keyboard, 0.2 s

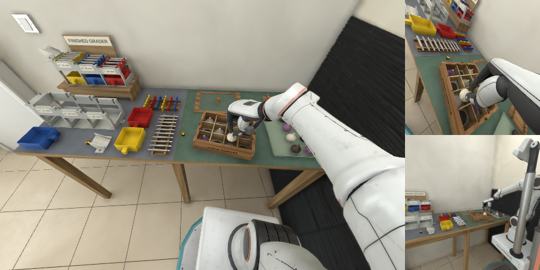R 133 485 420, -4 100 7, -51 -8 86, 0, tips 22 52 176, 23 78 178, 9 64 89, -14 61 79, -31 59 72. Base. Camera 614, 0 77 64, 100 0 0

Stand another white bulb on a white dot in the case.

> f2
